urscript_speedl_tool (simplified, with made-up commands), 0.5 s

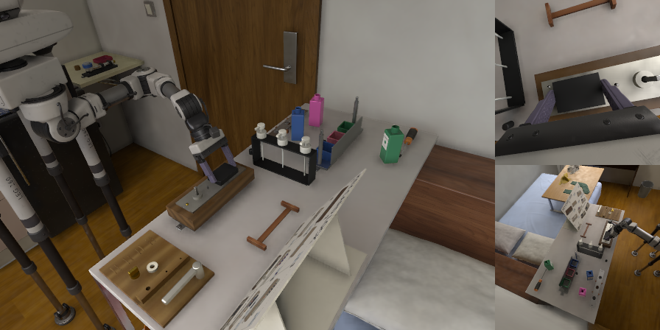R -123 610 813, 37 89 -28, -61 1 -79, 84. Base. Camera 679, -4 59 81, 100 7 0

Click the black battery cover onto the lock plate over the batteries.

speedl(in_tool([0.001, 0.000, -0.002, 0.00, 0.00, 0.00]), a=5)
rq_move(36)
set_base([0.000, 0.000, 0.000])
